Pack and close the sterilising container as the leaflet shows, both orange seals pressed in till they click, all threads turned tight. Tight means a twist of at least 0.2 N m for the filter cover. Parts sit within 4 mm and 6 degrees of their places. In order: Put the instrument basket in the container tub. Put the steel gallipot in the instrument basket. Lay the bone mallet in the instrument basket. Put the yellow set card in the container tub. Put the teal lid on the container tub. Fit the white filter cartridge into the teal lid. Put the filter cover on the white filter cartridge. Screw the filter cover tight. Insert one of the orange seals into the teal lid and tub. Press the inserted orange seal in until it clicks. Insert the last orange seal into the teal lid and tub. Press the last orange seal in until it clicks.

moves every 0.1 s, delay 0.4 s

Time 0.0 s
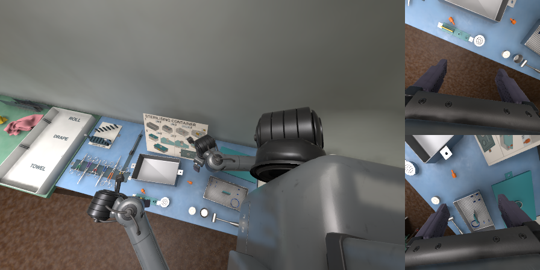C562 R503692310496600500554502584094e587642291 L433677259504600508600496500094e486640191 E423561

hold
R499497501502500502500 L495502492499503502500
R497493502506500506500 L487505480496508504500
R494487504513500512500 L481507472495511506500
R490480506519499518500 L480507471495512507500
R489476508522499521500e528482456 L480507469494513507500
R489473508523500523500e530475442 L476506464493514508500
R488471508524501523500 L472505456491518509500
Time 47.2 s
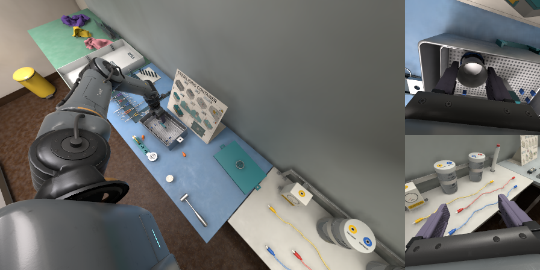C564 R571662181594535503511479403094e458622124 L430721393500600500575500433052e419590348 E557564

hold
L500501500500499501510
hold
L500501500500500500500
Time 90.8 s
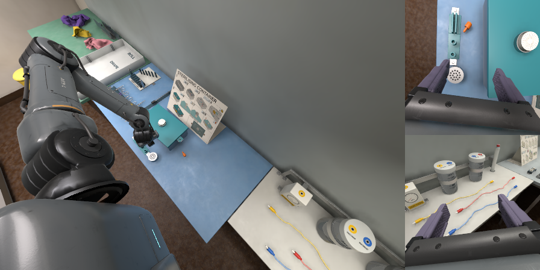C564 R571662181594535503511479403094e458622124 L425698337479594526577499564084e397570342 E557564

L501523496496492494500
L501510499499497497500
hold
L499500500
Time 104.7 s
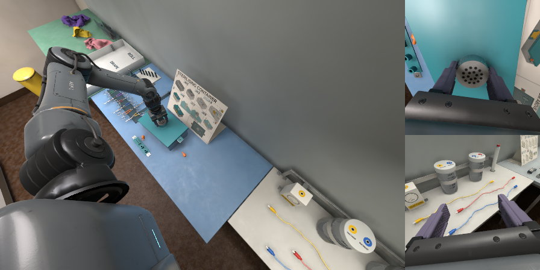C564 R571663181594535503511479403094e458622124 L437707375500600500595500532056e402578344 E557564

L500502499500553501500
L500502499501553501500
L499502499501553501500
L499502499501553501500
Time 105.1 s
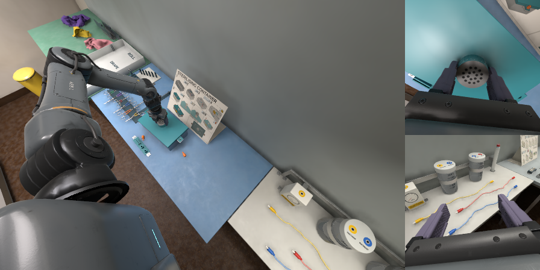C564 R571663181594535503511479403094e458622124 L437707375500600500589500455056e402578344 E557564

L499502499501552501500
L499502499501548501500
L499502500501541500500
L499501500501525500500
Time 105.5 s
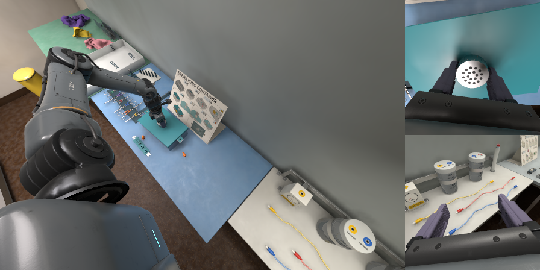C564 R571662181594535503511479403094e458622124 L438707375500600500530500405056e402578344 E557564

L500501500500511500490
L500501500500504500490
L500501500500502500490
hold
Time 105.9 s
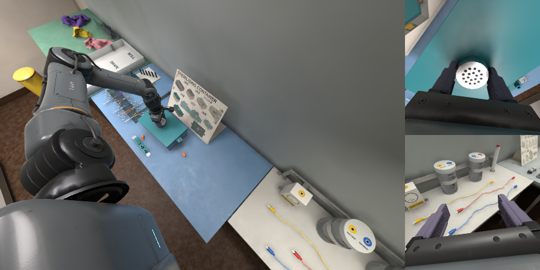C564 R571662181594535503511479403094e458622124 L437707375500600500478500402058e402578344 E557564

hold
hold
hold
hold
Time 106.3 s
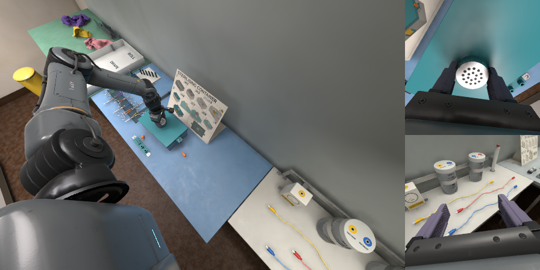C564 R571662181594535503511479403094e458622124 L437707375500600500475500403057e402578344 E557564

L500501500501502500515
hold
hold
hold
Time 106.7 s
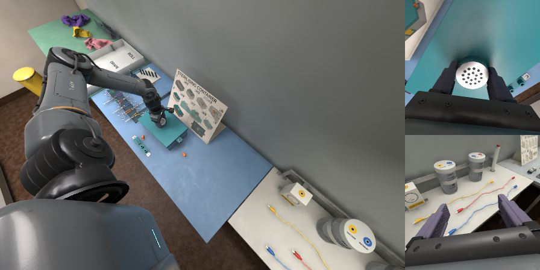C564 R571662181594535503511479403094e458622124 L437707375500600500475500403057e402578344 E557564

hold
hold
L500499500
L500490500
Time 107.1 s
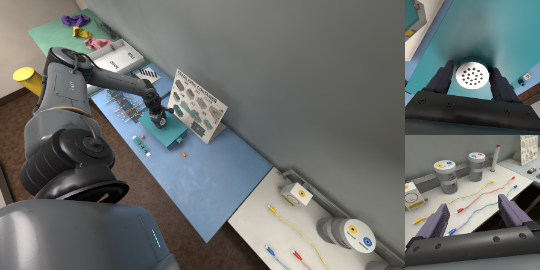C564 R571662181594535503511479403094e458622124 L437707375500600501474501404072e402578344 E557564

L501480499500501501468
L510473487500505502500
L521472472501509504500
L529480461502512506500
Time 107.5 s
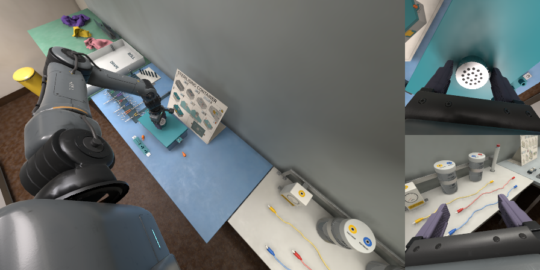C564 R571662181594535503511479403094e458622124 L437706375500600501473501404072e402577344 E557564

L534489455502514507500
L536496452503516507500
L536500452504517507500e524530508
L536506453504517507500e533539508
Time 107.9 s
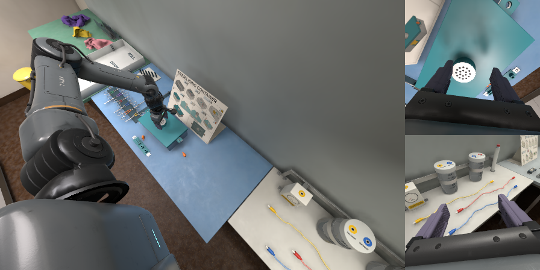C564 R571663181594535503511479403094e458622124 L445695364495600503461501408061e400572344 E557564

L537512456504517507500
L532524458505517507500
L528535463506516506500
L520545473505515505500
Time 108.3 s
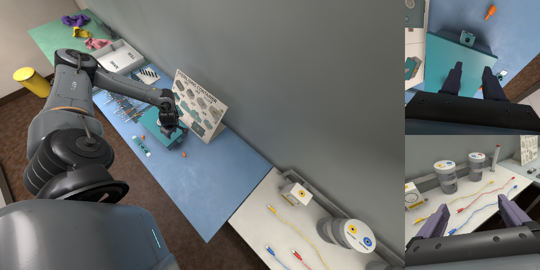C564 R570662181594535503511479403094e458622124 L461694343486598512439501421040e410585347 E557564

L513550484504513504500
L506542493504509503500
L502529497503506501500
L500515500501503500500
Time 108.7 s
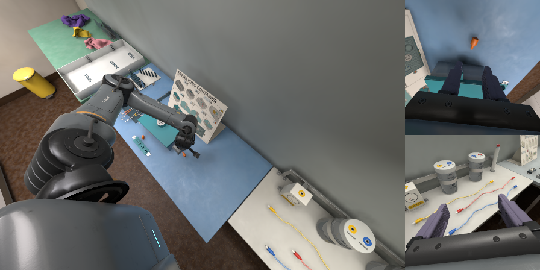C564 R571662181594535503511479403094e458622124 L473709327482596523421500438040e429607344 E557564

L499505501500501500500
hold
hold
L499507501
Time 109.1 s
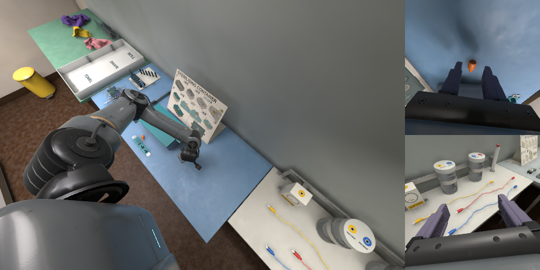C564 R570662181594535503511479403094e458622124 L474723325482594529416500446040e435615339 E557564

L499514501
L499515501500501500500
L500512502500501500460
L499508502
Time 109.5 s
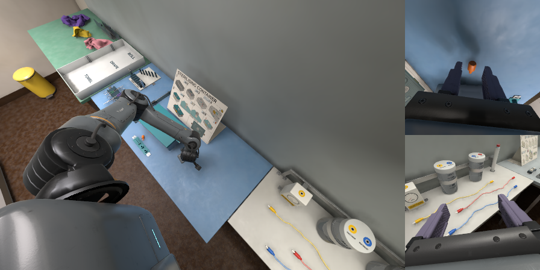C564 R571662181594535503511479403094e458622124 L475723325482594529415500447040e435615339 E557564

L499504500
hold
hold
hold
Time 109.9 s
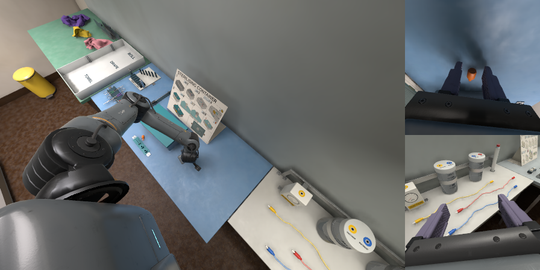C564 R571662181594535503511479403094e458622124 L474729326482594529415500447040e435617338 E557564

hold
hold
hold
L500492501
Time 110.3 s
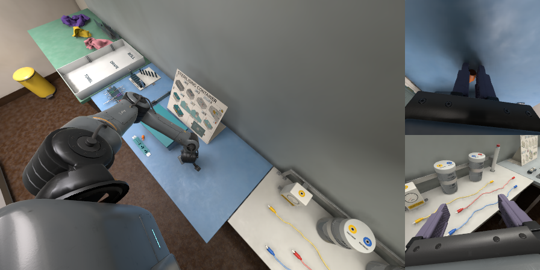C564 R571662181594535503511479403094e458622124 L474730326482594529415500447016e435617338 E557564

L500484500
L500477501
L500472500500499500500
L500465500498496499500
L498459501496492497500
L493453506492484493500
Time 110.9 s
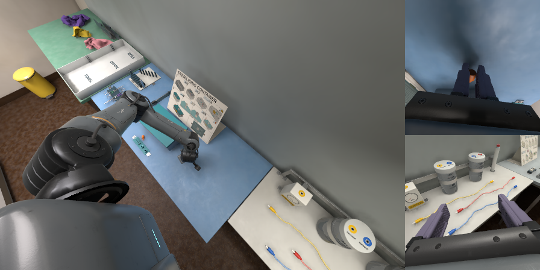C564 R571662181594535503511479403094e458622124 L474726326482594529415500447016e434616339 E557564

L486450512488475490500
L477457521486469486500
L472468527487468483500
L470478533489467480500
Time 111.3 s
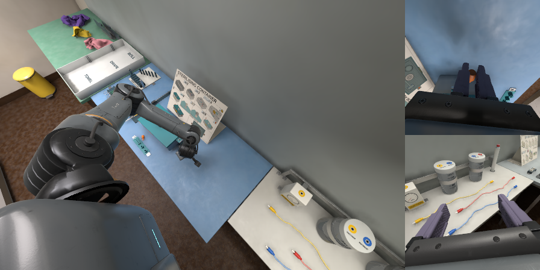C564 R571662181594535503511479403094e458622124 L474708326484596523420501440016e427604345 E557564

L470486537491466478500
L469492540495466476500
L469495542498466476500e479459483
L468496543501466476500
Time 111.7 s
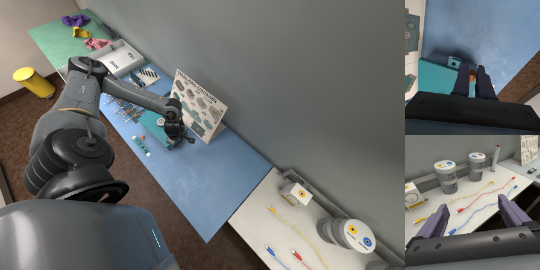C564 R570663181594535503511479403094e458622124 L465693334496600503450500413016e407582346 E557564

L467497544505466477500
L465497545508466478500
L464497546510466479500
L461497547513466480500
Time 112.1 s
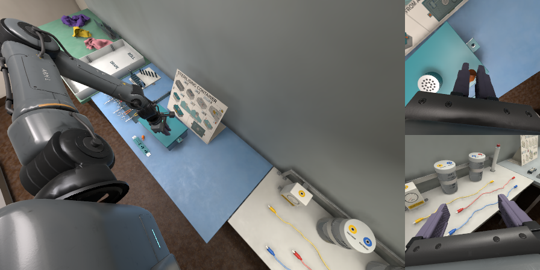C564 R571663181594535503511479403094e458622124 L452689351529596499499500400016e393558339 E557564

L459498548515465482500
L457502549517465484500
L455506549519466487500
L457516544520468490500
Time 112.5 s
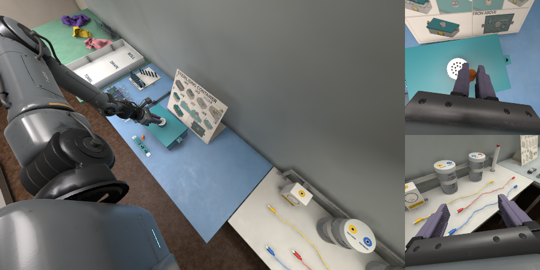C564 R571662181594535503511479403094e458622124 L438687370552580529549500413016e391557337 E557564

L462525537519471492500
L476527524515477495500
L487523511510484498500
L494513504505492499500
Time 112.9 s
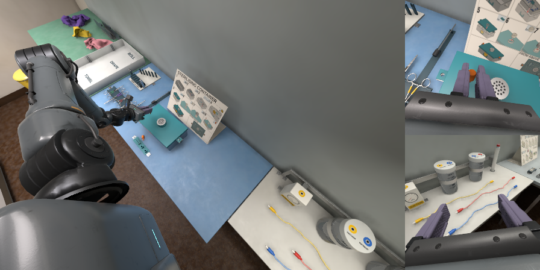C564 R571662181594535503511479403094e458622124 L417689394540553575588500453016e397582341 E557564

L498505501502497500500
hold
hold
L501505500499501500500
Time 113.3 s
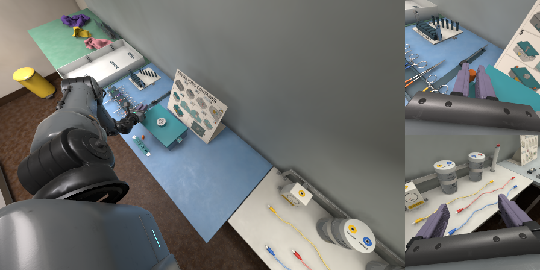C564 R571662181594535503511479403094e458622124 L409699403520536591598500479016e402598339 E557564

L501510500
L500511500
L500511499
L500506500e504506499
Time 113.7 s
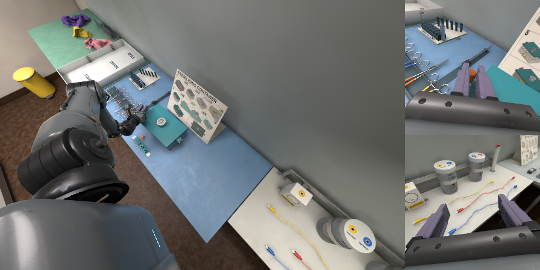C564 R571662181594535503511479403094e458622124 L408700403517534592598500482016e403601338 E557564

Le504502501
hold
hold
L500500500500500499510
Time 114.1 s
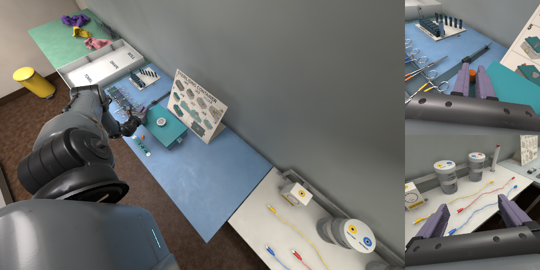C564 R571662181594535503511479403094e458622124 L408705403518535592598500481016e405605336 E557564

L500500500500500500507
hold
L500500500500500500500
hold
hold
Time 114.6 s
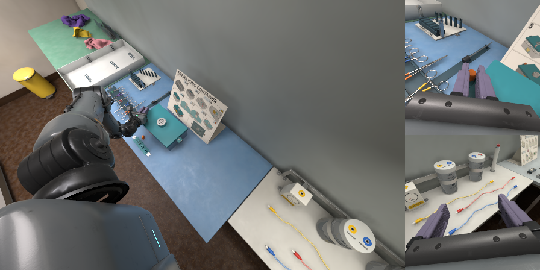C564 R571663181594535503511479403094e458622124 L408705403518535592598500481016e405605337 E557564

hold
hold
L500498500
L500491501
L500485502
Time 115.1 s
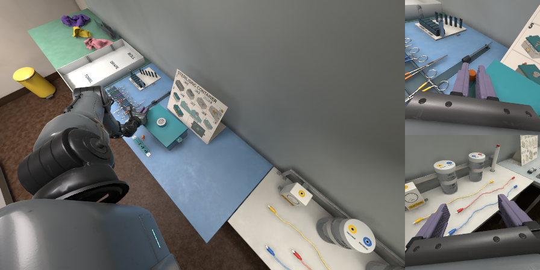C564 R571663181594535503511479403094e458622124 L408705403518535592598500481023e405605337 E557564

L500489502
hold
hold
L500500500500500500477
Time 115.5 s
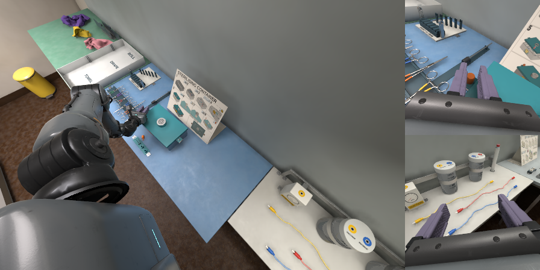C564 R571663181594535503511479403094e458622124 L408702403518535592598500481023e405603337 E557564

hold
hold
hold
hold
hold
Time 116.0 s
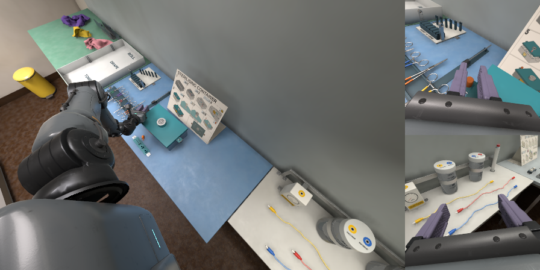C564 R571663181594535503511479403094e458622124 L408701403518535592598500481023e404601338 E557564

hold
L500504500
L500509500
L500509499
